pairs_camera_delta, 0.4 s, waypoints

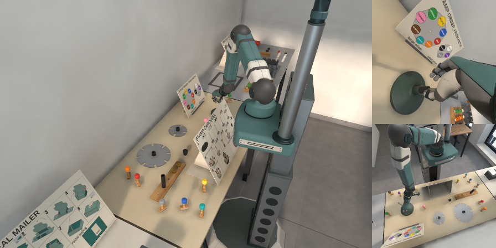R 226 -147 1888, 26 60 75, -62 -49 61, 37, tips 15 21 124, 24 73 125, 7 73 125. Base. Camera 1139, 1 -79 -61

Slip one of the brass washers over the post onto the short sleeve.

position x=-2 y=-3 z=-5 rotation rx=-0.1 ry=-0.1 rz=-0.1 grip=+1 thumb thumb_x=+0 thumb_y=-1 thumb_z=+0 index index_x=+0 index_y=+2 index_z=+0 middle middle_x=+0 middle_y=+0 middle_z=+0
